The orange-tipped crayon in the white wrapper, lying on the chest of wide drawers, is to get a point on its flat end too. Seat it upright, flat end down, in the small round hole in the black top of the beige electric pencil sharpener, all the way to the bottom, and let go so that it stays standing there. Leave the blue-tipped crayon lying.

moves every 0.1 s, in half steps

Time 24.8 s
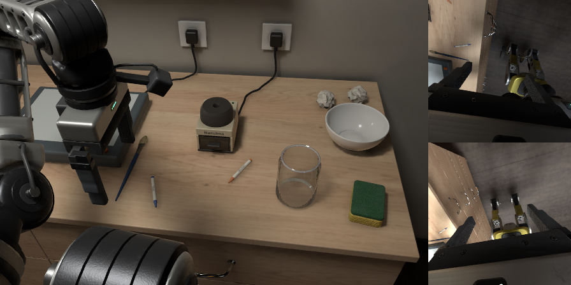C543 R486601273500600500484500401110e464565207 L460601347501600500484500401110e410563397

hold
L507506509
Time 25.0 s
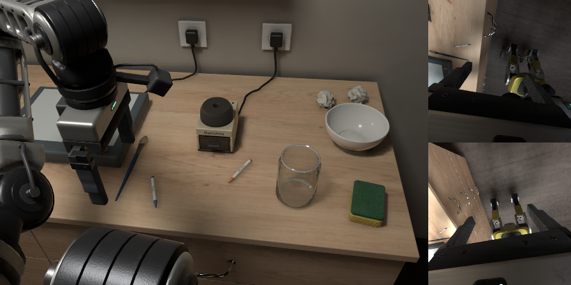C543 R486601273500600500484500401110e464565207 L460601347501600500484500401110e410563397

L518518526500498500496
L531532548500488500500
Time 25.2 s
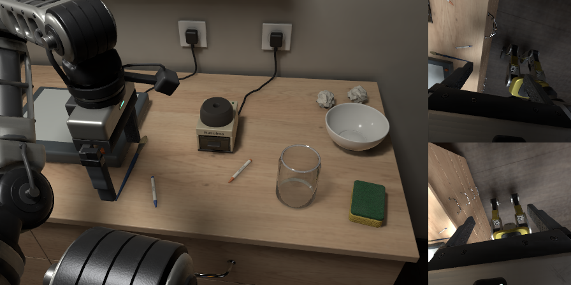C543 R486601273500600500484500401110e464565207 L462603351501600500486500401106e411565399

L541544565500478500489e508542527
L549550574500470498500e501540522
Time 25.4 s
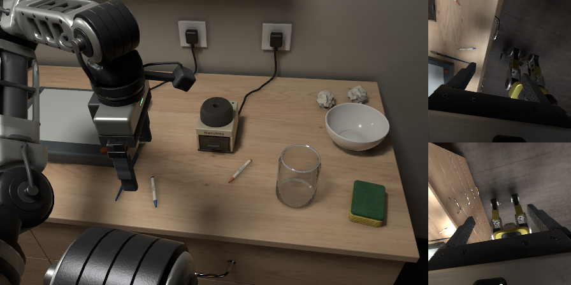C543 R486601273500600500484500401110e464565207 L467608358501600499495500400095e413570402

L551552578501466496489e496534517
L553552577503464492500e491526511
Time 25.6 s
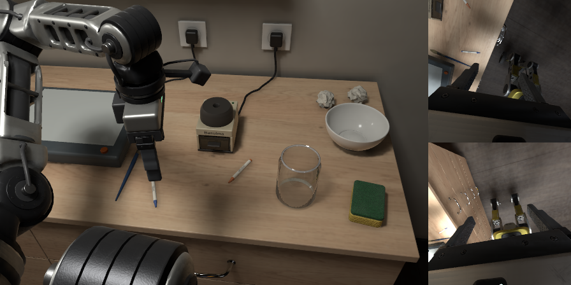C543 R486601273500600500484500401110e464565207 L473614366502600500508500400084e412574404

L553552575504464487488
L553552575504464485500
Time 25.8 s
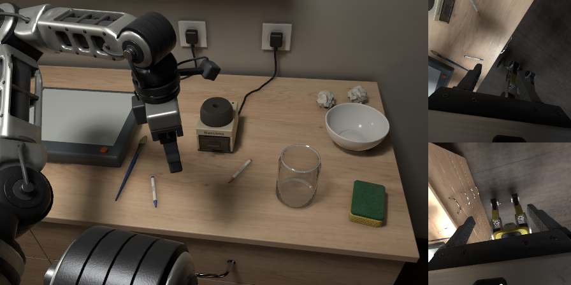C543 R486601273500600500484500401110e464565207 L478619374507600501520500402072e411576405

L553554577504462485489
L553556577506462485500
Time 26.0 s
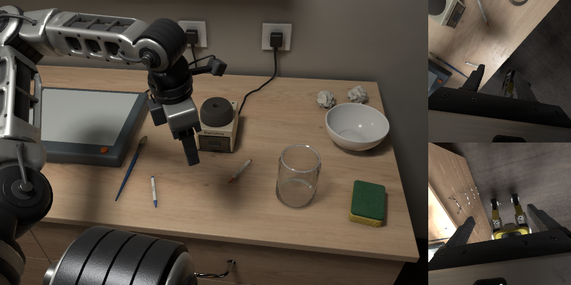C543 R486601273500600500484500401110e464565207 L484625382511599504534500406061e411577405

L551558576508462485489
L549560574510460484500
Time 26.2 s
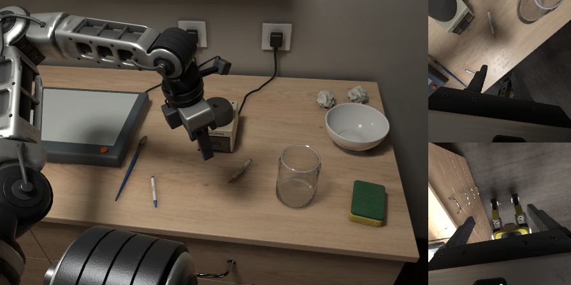C543 R486601273500600500484500401110e464565207 L490632390516598508546500411050e412578406

L549562574512458484496
L546564572512458484500
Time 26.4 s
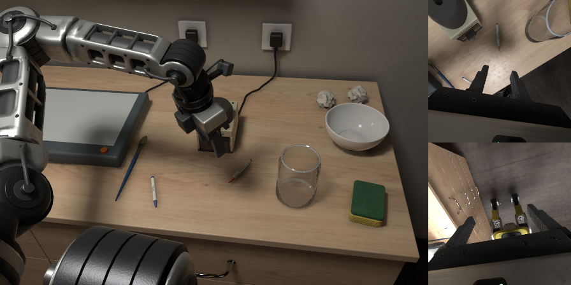C543 R486601273500600500484500401110e464565207 L495638397519597515559500419046e414578406

L544566569512456484500
L536564558512462488500
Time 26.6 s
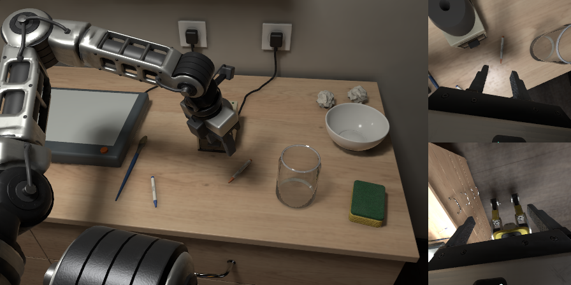C543 R486601273500600500484500401110e464565207 L499646404521595521571500430046e417580407

L527558547509470491500
L519546534505482493500
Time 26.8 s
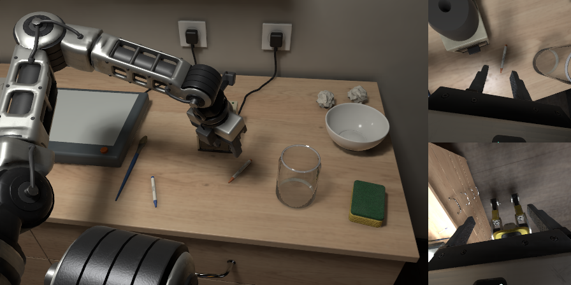C543 R486601273500600500484500401110e464565207 L502651409521594526577500437046e421582408

L513536520502492498500
L507522509
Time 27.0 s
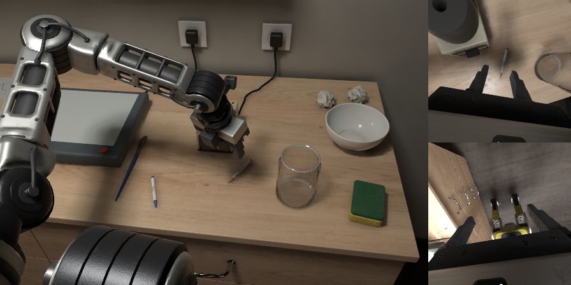C543 R486601273500600500484500401110e464565207 L503655410521594526578500438046e423583409

hold
L500500502
L500500500
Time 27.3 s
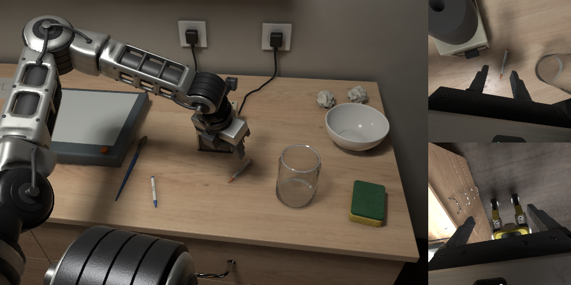C543 R486601273500600500484500401110e464565207 L503655411521594526578500438046e423584409

hold
L504508497
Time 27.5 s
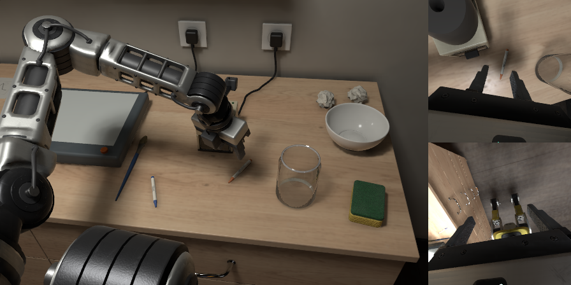C543 R486601273500600500484500401110e464565207 L503655411521594526578500438046e423584409

L507518493
L509530491
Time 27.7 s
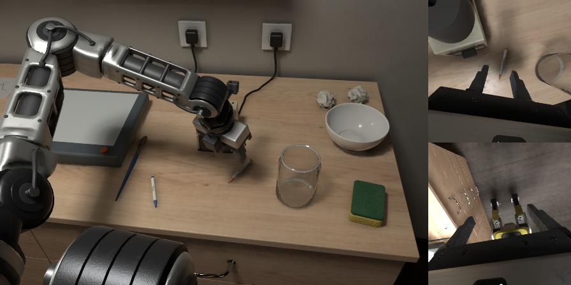C543 R486601273500600500484500401110e464565207 L504658410521594526578500438046e424585409

L511540490502500500492
L509548493
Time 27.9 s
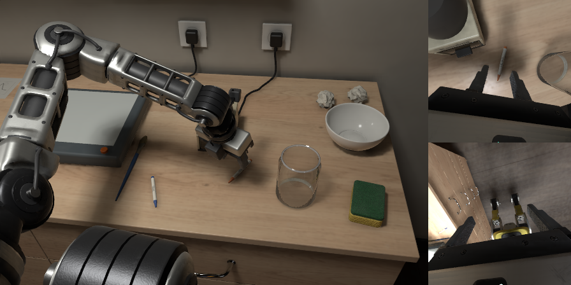C543 R486601273500600500484500401110e464565207 L505663409521594527578500438038e427587410

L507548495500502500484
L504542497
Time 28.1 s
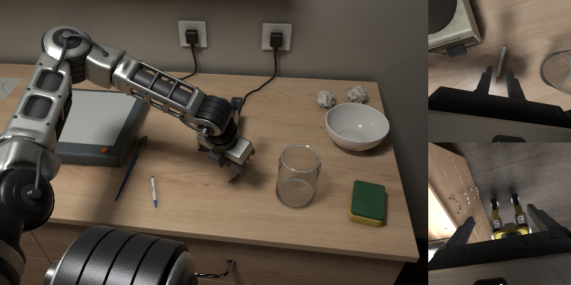C543 R486601273500600500484500401110e464565207 L506668408521594527578500437030e429590410

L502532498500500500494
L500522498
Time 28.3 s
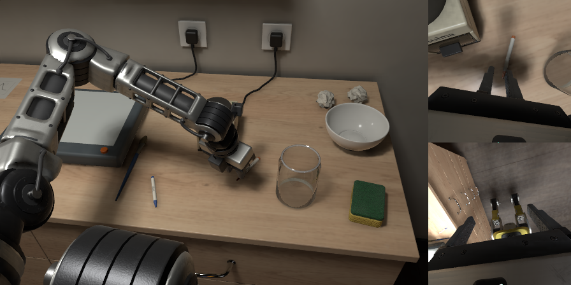C543 R486601273500600500484500401110e464565207 L506671408521594527578500438024e430591410

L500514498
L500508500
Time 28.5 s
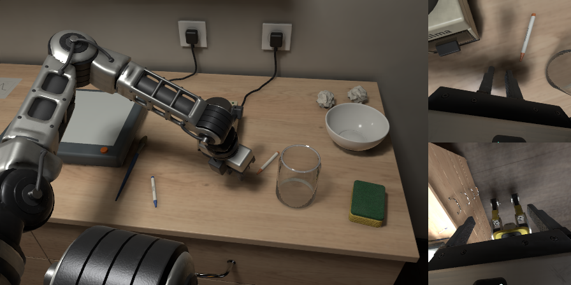C543 R486601273500600500484500401110e464565207 L506672408521594527578500438024e430592410

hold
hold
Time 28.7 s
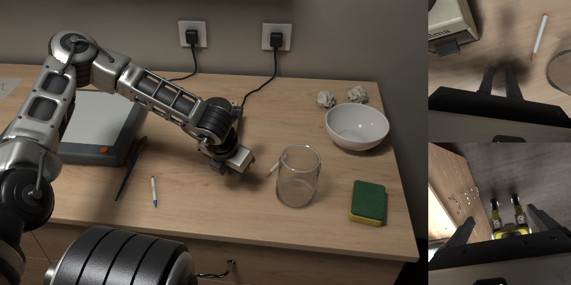C543 R486601273500600500484500401110e464565207 L506672408521594527578500438024e430592410

L502498500500500500526
L509486505
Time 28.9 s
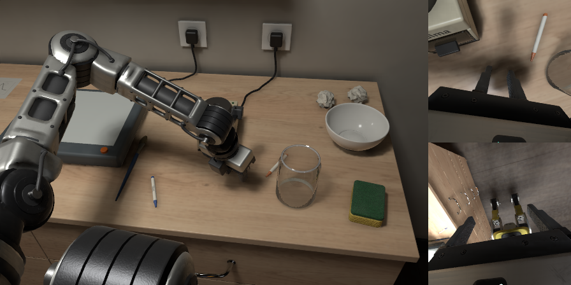C543 R486601273500600500484500401110e464565207 L506672408521594527578500438047e430592410

L519474509500504500533
L539470519500512500500
